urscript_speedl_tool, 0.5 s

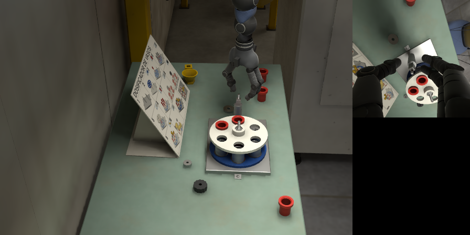R 207 1038 1543, 0 100 -2, 79 -1 -62, 49, tips 0 -37 176, 15 35 178, -15 35 178. Base. Camera 2009, -2 60 80, 100 3 0

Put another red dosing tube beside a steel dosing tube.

speedl(in_tool([0.218, -0.007, 0.034, -0.01, 0.01, 0.07]), a=5)
rq_move(172)
set_thumb([0.000, 0.000, 0.000])
set_index([0.000, 0.000, 0.000])
set_middle([0.000, 0.000, 0.000])
set_base([0.000, 0.000, 0.000])
